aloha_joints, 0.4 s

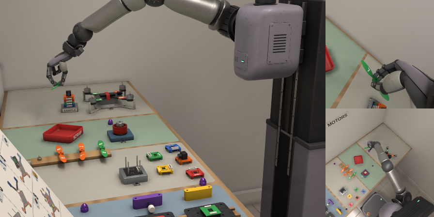R joints 117 7 -30 64 56 -26 -43, 644 -367 143, 0 0 -100, 96 -27 0, 8, tips 13 28 104, 20 50 105, 6 48 105, -9 36 47. Torso joints 799. Base. Camera 725 1150 523, -28 -91 -31, -95 30 -1
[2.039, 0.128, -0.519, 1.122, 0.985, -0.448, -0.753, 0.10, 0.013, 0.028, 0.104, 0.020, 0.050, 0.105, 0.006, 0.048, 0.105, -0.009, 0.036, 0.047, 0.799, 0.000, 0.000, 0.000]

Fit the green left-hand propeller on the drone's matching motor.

[2.210, 0.333, -0.385, 1.302, 0.946, -0.403, -1.148, 0.00, 0.013, 0.037, 0.101, 0.020, 0.045, 0.103, 0.005, 0.044, 0.103, -0.009, 0.035, 0.047, 0.799, 0.000, 0.000, 0.000]
